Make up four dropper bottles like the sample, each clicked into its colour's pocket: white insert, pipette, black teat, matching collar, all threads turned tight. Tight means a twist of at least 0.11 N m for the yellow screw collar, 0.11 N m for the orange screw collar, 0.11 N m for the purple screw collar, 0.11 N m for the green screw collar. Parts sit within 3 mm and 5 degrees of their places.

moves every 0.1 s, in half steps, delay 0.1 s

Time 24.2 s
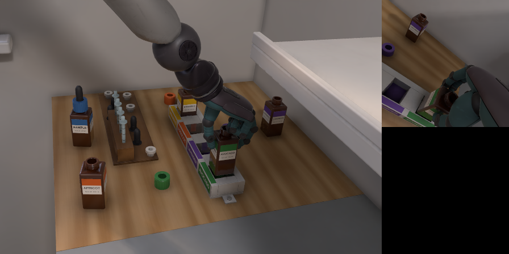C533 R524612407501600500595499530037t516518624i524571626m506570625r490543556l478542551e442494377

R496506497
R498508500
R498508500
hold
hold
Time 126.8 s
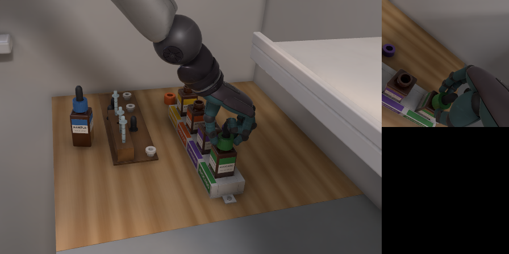C533 R523609407500600499595501531028t515525624i524568625m506568626r490541566l478539559e440492382

Rt500501500i499499500m500498499
Rt500507498i499497499m500496498r500500499l501500499
Rt501512497i499495498m500493497r500500497l501500497
R498500500500508500500t501516496i499492498m500491497
R496500499500534500500t501518494i499491497m499490496r500500497
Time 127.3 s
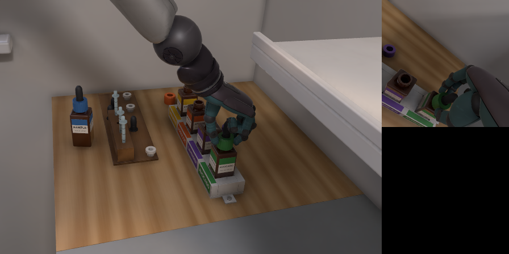C533 R523609407500600500595500531025t515526624i524567625m506567625r490540564l479539557e441492381

R496500499500558500500t501518495r500500497l500500498e473498648
R496500499500578500500t501520494i498490497m499489496l500501498e458514700
R496500499498588500500t502521494i498489497m500488496r500500497l501501498e447540720
R498498498498592500500r500500497l500501498
R498498498498600500500l500501498
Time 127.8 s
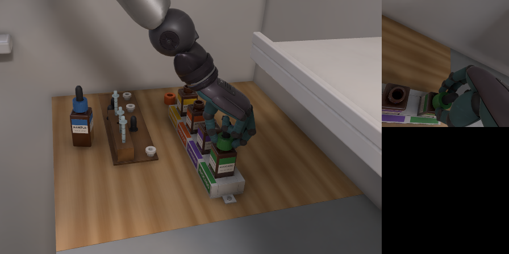C533 R523610407499600501599501489024t515528624i524566625m506567625r490540560l479540554e436493407

R498498498498612500500r500501497l500500498
R498496500496624497500
R498496500496630497500t501522493l500501498
R498496500496632497500
R496498499496634499500t504522493r499501499
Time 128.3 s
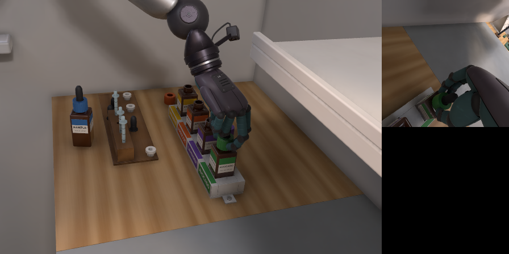C533 R523609407500600501562501421023t512527624i524565625m506567625r490541557l478541551e426517444

R496498497498634502500
R494498497498634502500t510522494m499487495r500501499
R492496497498616502500t513521494m499486495r500501499
R490496496500578502500t517521494
Rt520522494
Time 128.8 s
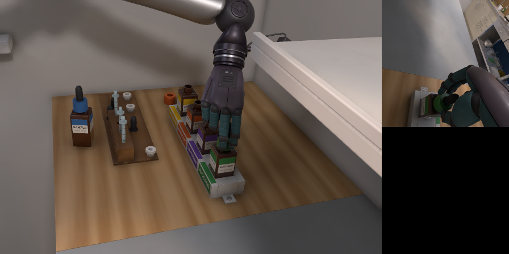C533 R524610407500600500480500402021t504529623i525563625m506566626r490542556l478542551e438538440

R496496499502516500500
Rt520522493i497490497m499490495
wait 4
Rt512512497i498493498m500494498
R498494500t501501500i500499500m500499500
Rt500498500i500502500m500502500
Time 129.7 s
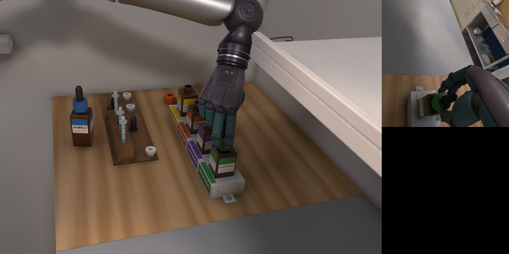C533 R523609407500600500470500405021t505529623i525565625m505565625r490543556l478542550e442540436

R498494500t501496500i500504500m500504500
R498484500t503491501i500509500m500509500r500499502l500499501
R496468499t508490501i499510500m500509500r500499504l500499503
R494438499500498500500t508494501i499506500m501505500r500497504l501498506
R488412502500494500500t507503501i498499500m501499500r500499509l501498508
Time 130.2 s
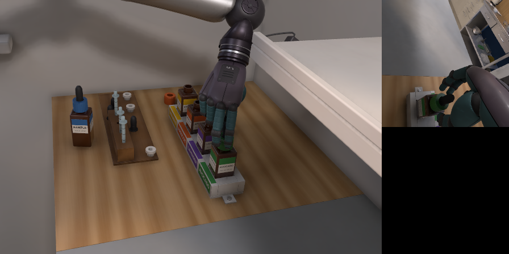C533 R523606407500600500469500405040t510519624i525575625m505574625r490542558l478541552e442539435

R472406512500484500500t504512499i499494499m501495499r500499506l501499505
R452420523500470500500t502505500i499496500m500496500r500500505l500500504
R434454532500460500500t501504499l500500501
R425488537500454500500t501509498i499496500m500495499r500500499l500500499
R421514536498452500500t500501500i500499500m500499500r500501500l501500500e390466570
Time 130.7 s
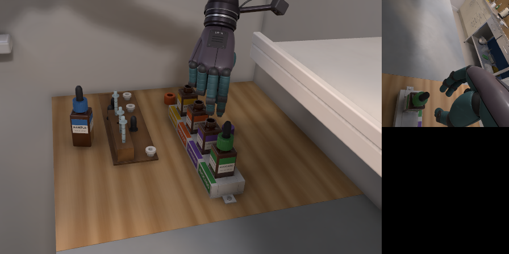C533 R516592411500600501485501401029t515526624i523571625m506570625r490540566l479539560e432526442

R421532536498450500500t501508499i500496500m500496499r500501498l500500498e391476562
R421538536498450500500t499493502i501501501m500501501r500500501l500500501e392480554
R421544536500450500500
R421548536500450500500i500501500m500502501
R421556536500450500500t500497500
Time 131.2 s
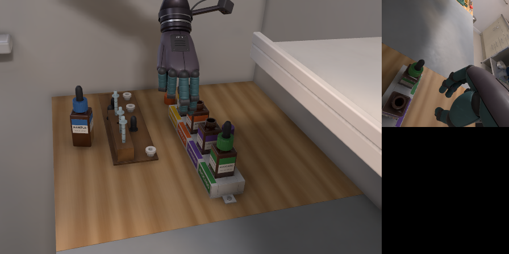C533 R501599419500600500520500402028t515526625i524569626m506568625r490540566l479539559e411520454

R423572536500450500500
R428590533500454500500
R441604527500462500500
R457608517500474500500
R474592510500484500500
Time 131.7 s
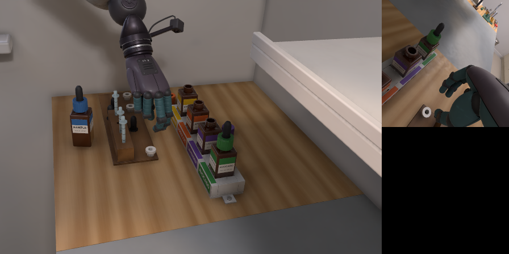C533 R487615426500600500549500413029t515524624i523569625m506569625r490540566l479539560e395519459

R488568502
R496538499
hold
hold
hold
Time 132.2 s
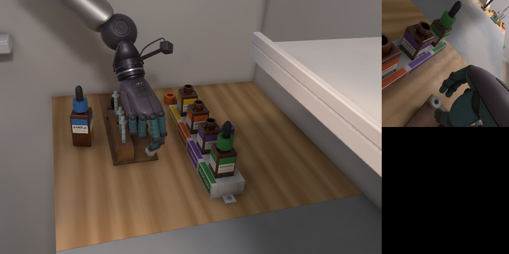C533 R485626427500600500554500416029t515524624i523569625m506569625r490540566l479539560e395525462

hold
hold
hold
R502500498
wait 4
R503504496
R503510496
R503520496
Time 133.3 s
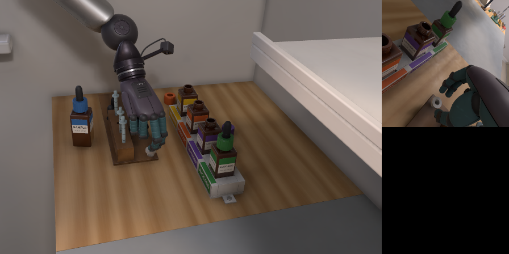C533 R485626427500600500554500416029t515524624i523569625m506569625r490540566l479539560e395525462

R503528496t500505500i500495500m500495500
R501530496
R500524498t500505500i500495500m500494500
R500514498t500504500i500495500m500494500
Rt500504500i500495500m500494500
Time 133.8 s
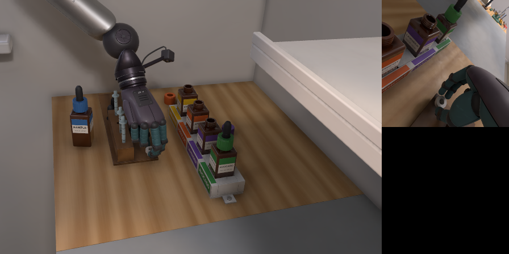C533 R485631427500600500554500416020t515529624i523564625m506564626r490540566l479539560e397529462

Rt500499500i500495500m500499500
Rt500504499i500499500m500498499
Rt501509498i500498499m500497498r500500498l500500498
Rr500500497l501500497
Rt501507498i499499499m500498499
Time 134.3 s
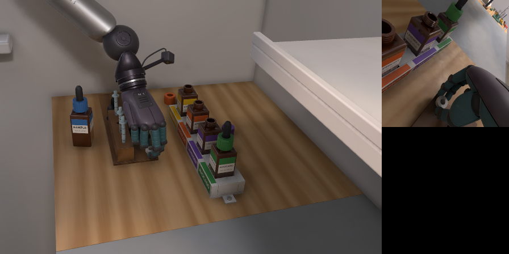C533 R486632427500600500554500416017t515529625i524561626m506561626r490540566l478539559e397529462

Ri499498499m500497499r500500497l501501497
Rr500500497
Rl500500498
Ri500497499r500501497l500500498
hold
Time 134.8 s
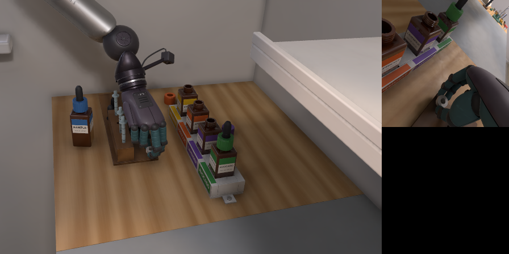C533 R486632427500600500554500416016t515530624i524562625m507562626r490540560l479540554e397529462

R498494498l500501498
R498484498r500501498
R502460498500498500500t500507498i499497499
R511434498500496500500m500496498l500501499
R529410498500490500500r499501499
R549398498500484500500
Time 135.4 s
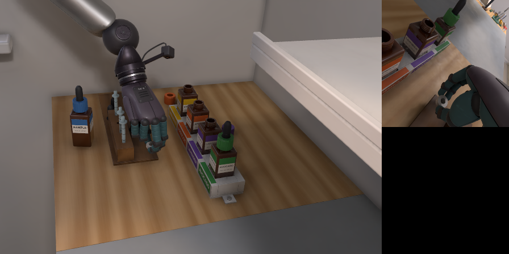C533 R486627427500600500554500416016t515531624i524562625m507562626r490542558l479541552e396526462

R573396497500476502500t501507498
R591402498502468502500r500501499
R604408496502464502500t501508498i499496499l500500499
R608412497502460500500
R602436496502462500500
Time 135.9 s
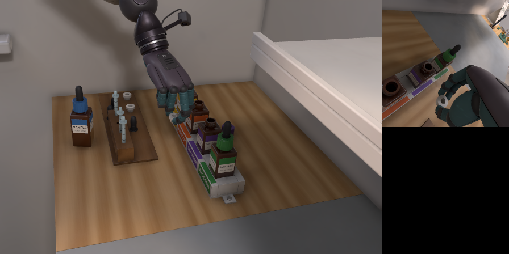C533 R500608427499600500567501426016t515530624i524562625m507561625r490543557l478542552e403513454

R590476496502468500500
R567514497502476500500
R541534498
R516532499
R502520498500498498500
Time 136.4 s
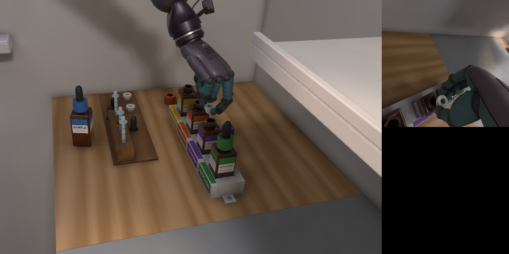C533 R517603426498600501581502442016t515530624i523562625m507561625r490543556l478542551e415509446

hold
hold
hold
R498500500500500498500
R498502500
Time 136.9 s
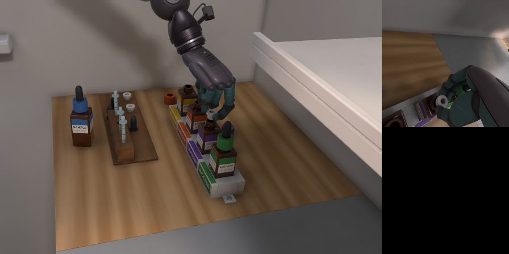C533 R517606426499600501582502442016t515530624i523562625m507561625r490543556l478542551e416510446

hold
R498504500
R500504500
R500506500
R500506498
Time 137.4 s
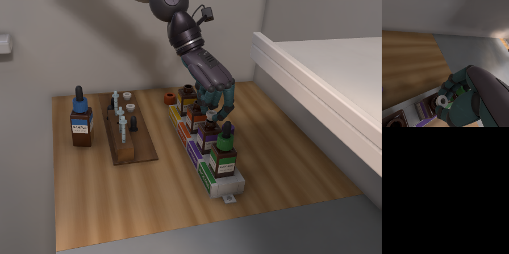C533 R517606427499600501582501442016t515530624i523562625m507561625r490543556l478542551e416511447

R498508498
hold
hold
hold
Rt500506499i500497499m500497499
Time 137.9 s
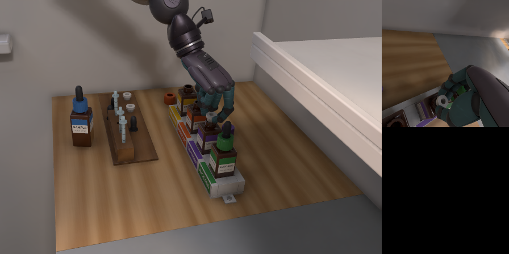C533 R517608427499600501582501442016t515530624i523562625m507561625r490543556l478542551e417512447

R500504498t500502500i500499500m500499500
Rt500499500i500501500m500501500
R498504498t500497500i500504500m500503500
Rt500495500i500506500m500505500
R498498500t500494500i500506500m500508500r500498503l501498502
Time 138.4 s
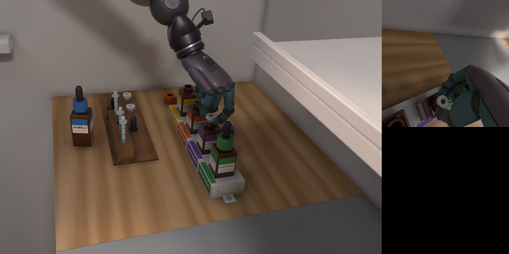C533 R517608427499600501582501442021t515528624i524564625m507563625r490543556l478542551e417512447

R498490500t500497500m500505500r500499503l501497503
R498480500498500498500r500498507l500499504
R498476498l500499503
R498476498r500500504
R498482498r500500502l501500502
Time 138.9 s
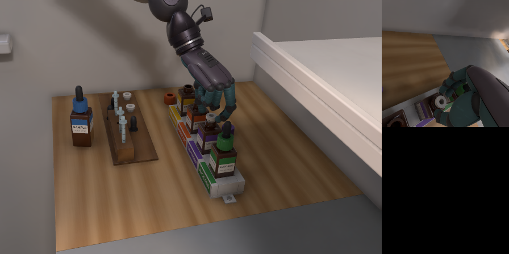C533 R517606427500600500582500443030t515524624i524569625m507569625r490541563l478539555e416511447

Rr500500502l501500502
hold
Rr500500502l500500502
Rl500500502
hold
Rt500505500i500496500m500495500
hold
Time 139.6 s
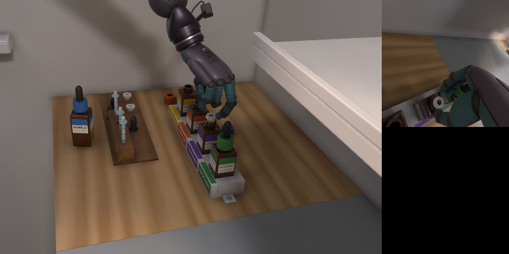C533 R517604427500600500582500442030t515524624i524569625m507569625r490541566l479539559e415510447

Ri500496500m500495500
Rt500504500i500496500m500495500
Rt500504500i500496500m500495500
Ri500496500m500495500
Rt500504500i500495500m500495500
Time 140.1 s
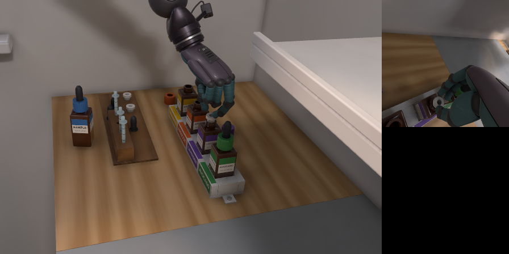C533 R517604427500600500582500442015t515531624i524562625m507561625r490541566l479539559e415510447

Rt500504500i500495500m500495500
Rt500504500i500495500m500495500
Rt500504500i500495500m500495500
Rt500504500i500495500m500495500
Rt500504500i500495500
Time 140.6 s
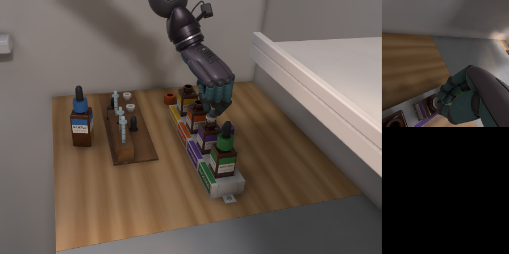C533 R517604427500600500582500442002t515537624i524555626m507553625r490541566l479539559e415510447

R500502498t500504500i500496500
R500508498t500504500
R498516498t500503499i500498499m499498499
R498524498t500508497i499495498m499496498r500500498l500500499
R498528498t501513495i498493497m499494496r500500497l501500497
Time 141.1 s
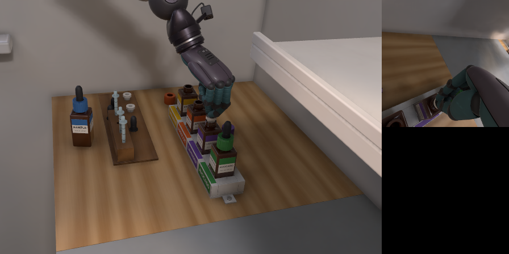C533 R517605427500600500582500443000t515541624i524551625m506551625r490541566l479539559e415511447

R498530498t501514495m499493497
R498526500i498494498r500500497
Rr500500497l501500498
R496522499m500495497l500500498
R496514497r500500497l500500498
